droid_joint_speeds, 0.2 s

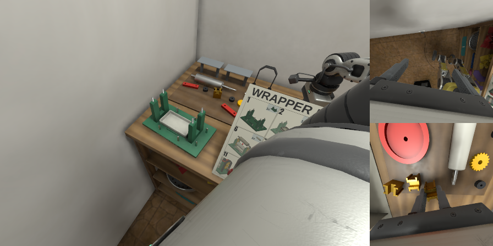R joints 101 121 -119 87 -95 70 113, 135 -646 885, 0 0 -100, 57 -82 0, 26. L joints 11 111 12 135 -59 92 -135, 263 307 1149, 0 0 -100, 0 -100 0, 110. Torso joints 474. Base. Head -40 51. Camera 98 -49 1342, 48 -40 -78, -64 -77 0

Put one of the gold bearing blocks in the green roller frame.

[-0.16, 0.04, 0.53, 0.50, -0.05, 0.42, 0.15, 0.86, -0.01, 0.01, 0.01, 0.00, 0.00, -0.01, 0.00, 0.00, 0.001, 0.000, 0.000, 0.00, 0.00, 0.00]
